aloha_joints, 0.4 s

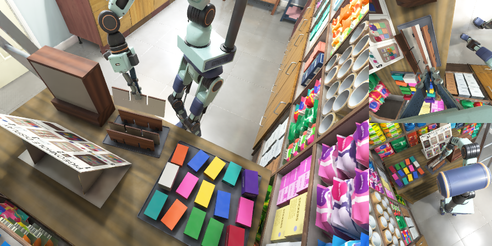R joints -17 27 -5 103 32 54 37, 481 219 1060, -7 38 -92, -70 -68 -23, 5. Torso joints 436. Base. Camera 640 775 1656, -35 -46 -82, -85 52 7
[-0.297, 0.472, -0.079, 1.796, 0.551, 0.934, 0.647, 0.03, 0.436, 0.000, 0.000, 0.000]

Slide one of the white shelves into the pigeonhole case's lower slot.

[0.054, 0.298, 0.011, 2.218, 0.962, 0.754, -0.084, 0.00, 0.436, 0.000, 0.000, 0.000]
